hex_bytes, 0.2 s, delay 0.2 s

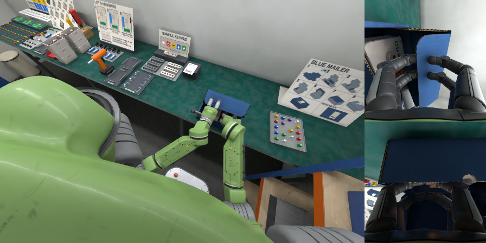R 285 638 357, 30 71 64, -91 0 42, 0, tips 19 -7 130, 18 4 131, -18 5 131, -18 -6 131. L 181 546 409, 44 22 87, 11 -97 20, 8, tips 19 11 128, 18 -14 134, -18 -14 134, -18 12 128. Base. Camera 718, 0 88 47, 100 0 0

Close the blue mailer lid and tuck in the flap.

800800800800800800FFF8008008008008008008008008008008008007FE7A781484B7FA800AFC8008548148007F07EA8007F07EB80083F80C800800800
